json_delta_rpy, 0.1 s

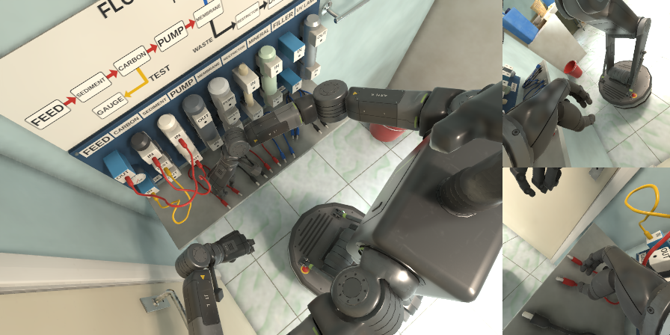R 481 164 45, 0 -1 -100, 13 99 -1, 20, tips 15 29 124, 24 64 126, 6 65 125, -10 40 66, -22 39 60. L 297 307 61, 0 0 -100, 42 91 0, 20, tips 15 -29 125, 24 -64 125, 6 -65 125, -10 -40 66, -22 -39 60. Base. Camera 151 279 972, 31 -23 -92, -79 -61 -11

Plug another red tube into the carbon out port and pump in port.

{"right": {"position": {"x": -4.1, "y": -3.7, "z": -4.3}, "rotation": {"roll": 0.2, "pitch": -0.1, "yaw": 2.3}}}
